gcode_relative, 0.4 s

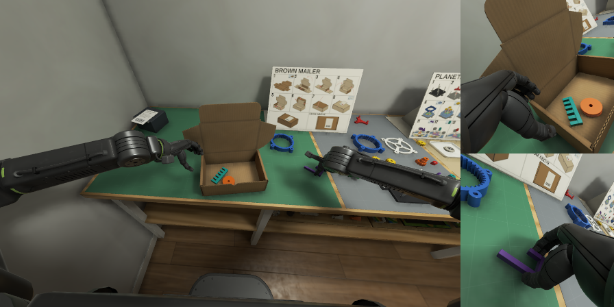R 525 -347 16, 8 5 -100, 77 -64 3, 36, tips 13 15 104, 18 63 106, 3 63 105, -10 59 102, -23 60 92. L 467 133 125, 2 -39 -92, -94 30 -15, 55, tips 13 -5 104, 18 -73 105, 4 -73 105, -10 -73 102, -23 -75 91. Base. Head 2 47. Camera 133 3 525, 68 2 -73, 4 -100 0

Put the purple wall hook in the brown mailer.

T1 G91 G1 X-0.6 Y9.5 Z68.0 A0.0 B0.0 C3.3 S20.6
T1 M100 (thumb) -0.1 -0.4 0.3
T1 M100 (index) -0.3 -1.5 -0.9
T1 M100 (middle) 0.1 -2.5 -0.3
T1 M100 (ring) -0.1 -1.0 -0.4
T1 M100 (little) -0.1 -2.7 0.0
T2 G91 G1 X20.2 Y56.9 Z12.0 A-11.0 B4.0 C10.8 S55.0
